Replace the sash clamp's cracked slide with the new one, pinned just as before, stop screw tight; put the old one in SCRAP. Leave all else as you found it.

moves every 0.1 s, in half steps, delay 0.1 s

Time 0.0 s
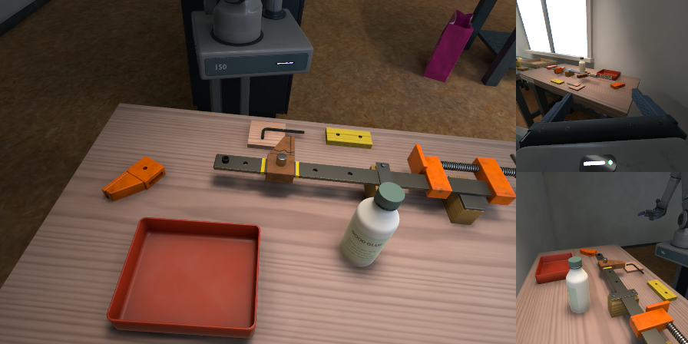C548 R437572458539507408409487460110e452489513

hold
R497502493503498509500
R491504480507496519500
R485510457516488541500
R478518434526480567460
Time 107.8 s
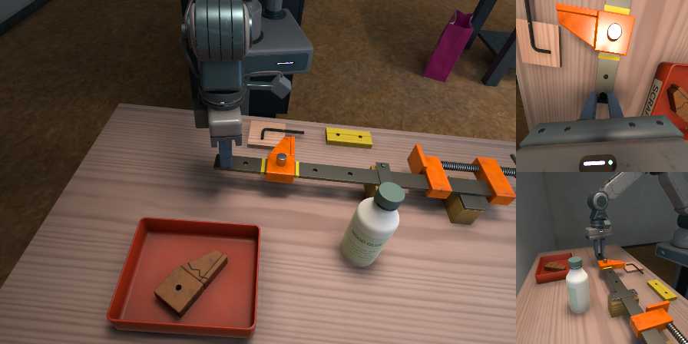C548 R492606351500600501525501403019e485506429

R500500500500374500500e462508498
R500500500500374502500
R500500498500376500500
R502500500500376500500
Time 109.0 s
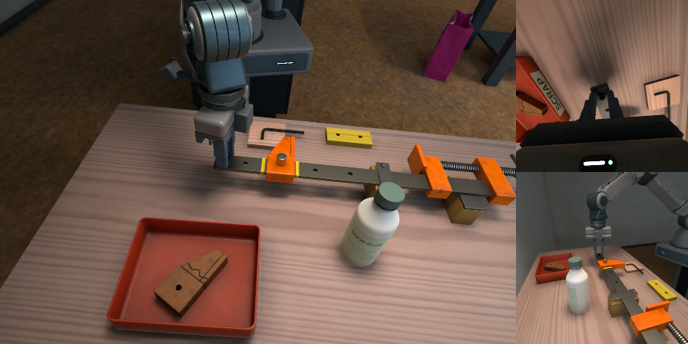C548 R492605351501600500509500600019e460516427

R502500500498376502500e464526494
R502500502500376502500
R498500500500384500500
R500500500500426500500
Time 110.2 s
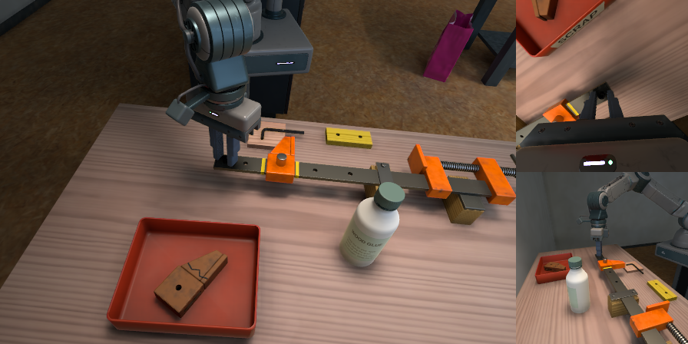C548 R493605351501600500414501551012e453521426

hold
R500500500500510500497
R500500500500550500497
R500502500502594500497
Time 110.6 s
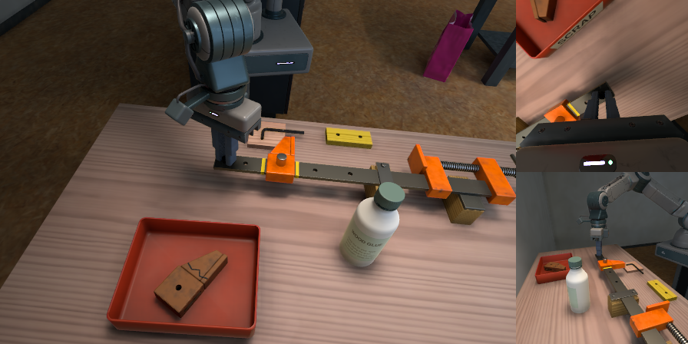C548 R493605351501600500417501556011e453521426

R498502500502620498505e526478504
R498502500502624498500
R498502502502624500500
R498502502502624502500
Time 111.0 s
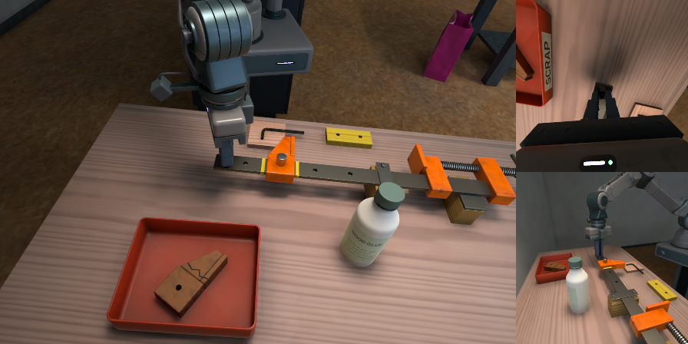C548 R493605351501600500498500600011e461515427

R498502502502626500500e534480503
R496502501502626500500
R495502503502624500500
R497502504504624501500
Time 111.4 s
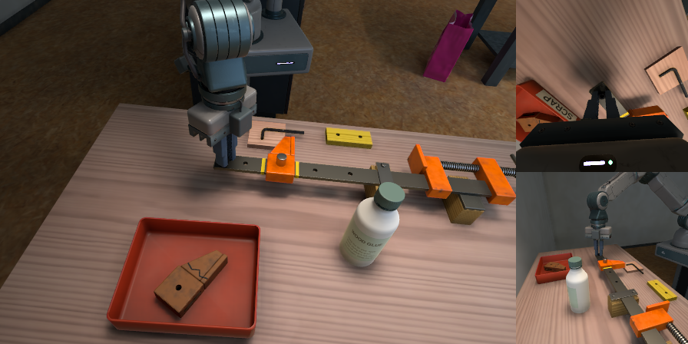C548 R493605350501600499569500572011e466512428

R497502504504624499500
R497502506502624498500e530490501
R497500506502624500500
R497500506504624501500
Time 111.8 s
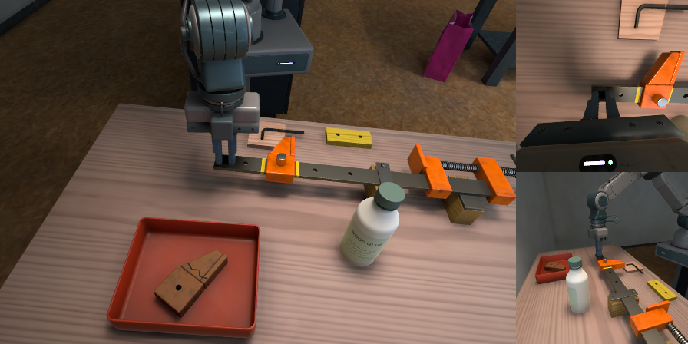C548 R492605350501600499600499491011e474509428

R497500506504626501500
R499500506502626500500
R499500506502624500500e532492501
R499500506502624498500
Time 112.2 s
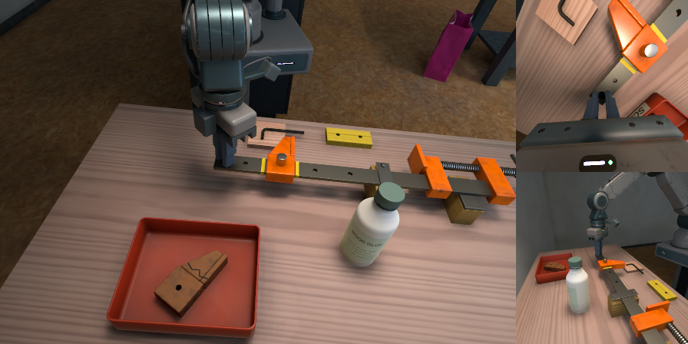C548 R492605350500600500555499417011e482507429

R499500506502624498500
R499500504502624500500
R499500504502626500500
R501500504502626500500
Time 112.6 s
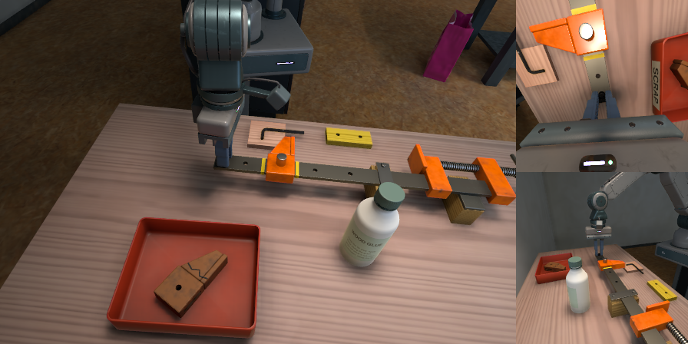C548 R492605351501600500459500409013e491506429

R504500503502626500500e531502499
R504500501502616500500
R502500502500576498500
hold
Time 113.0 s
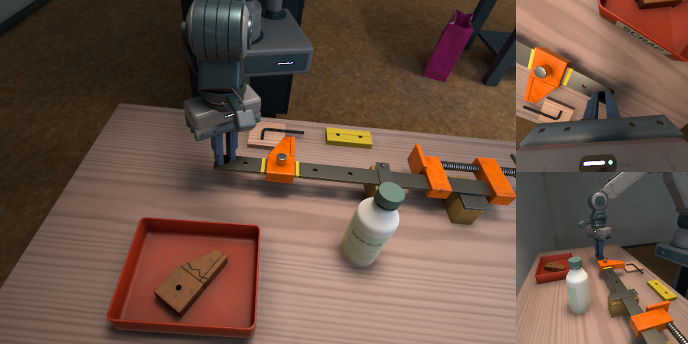C548 R492605351500600501409501459012e495506429

R500500500500506500500
hold
hold
R500500500500500500510
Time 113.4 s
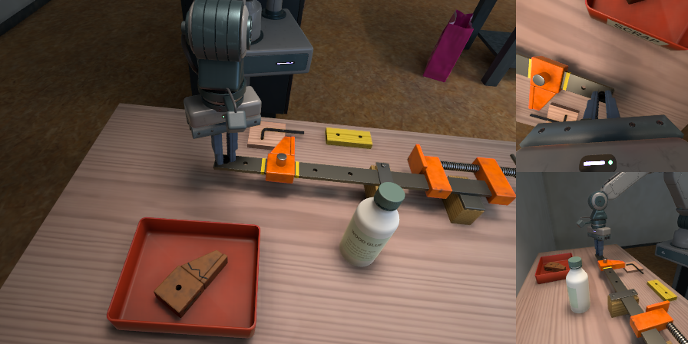C548 R492605351501600500407501464012e496506429

R500500500500500500508
hold
hold
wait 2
R500494502500498500500
